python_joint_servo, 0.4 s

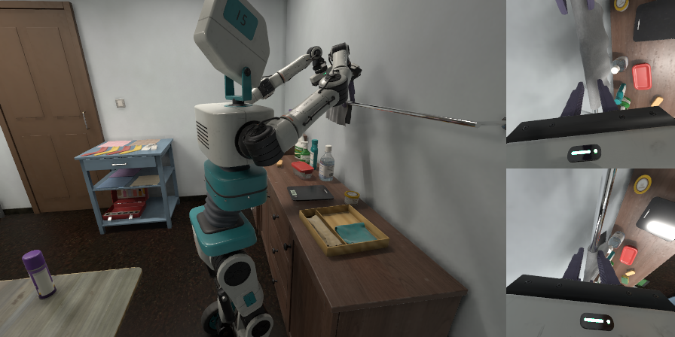R joints 115 -7 -76 38 -97 80 -32, 657 81 484, 56 27 -78, -83 25 -50, 34. L joints 114 15 -71 30 -103 93 -92, 702 231 483, 49 -10 -87, -83 26 -49, 34. Torso joints 396. Base. Camera -234 -806 588, 38 86 -35, 91 -41 -2
right.servo_j([2.007, -0.125, -1.329, 0.662, -1.689, 1.398, -0.560])
right.gripper.move(0.034)
left.servo_j([1.986, 0.267, -1.233, 0.521, -1.795, 1.621, -1.598])
left.gripper.move(0.034)
torso.move(0.396)
base.move(0.000, 0.000, 0.000)

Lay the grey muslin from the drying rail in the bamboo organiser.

right.servo_j([2.007, -0.127, -1.329, 0.658, -1.688, 1.397, -0.563])
right.gripper.move(0.000)
left.servo_j([1.987, 0.263, -1.234, 0.514, -1.795, 1.619, -1.601])
left.gripper.move(0.000)
